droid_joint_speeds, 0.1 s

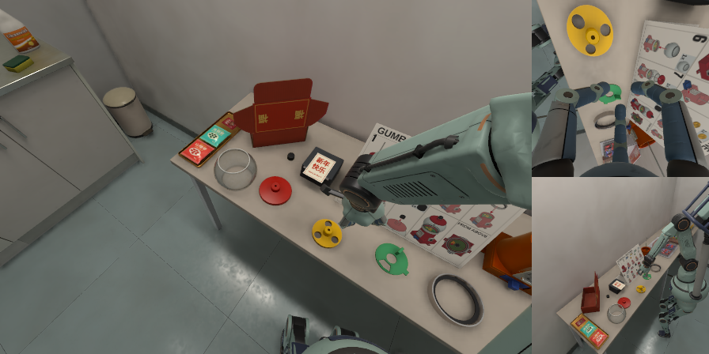R joints -18 9 137 -50 28 111, 349 30 166, 22 -27 -94, 62 -70 35, 36, tips 0 -26 146, 22 13 147, -22 13 146. Torso joints 278. Base. Camera 42 225 736, 55 12 -83, 22 -98 0

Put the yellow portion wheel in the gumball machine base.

[-0.52, 0.53, -0.24, -0.22, 0.23, 1.15, 0.75, 0.000, 0.000, 0.000, 0.000, 0.000, 0.000, 0.000, 0.000, 0.000, 0.000, 0.000, 0.000, 0.00]
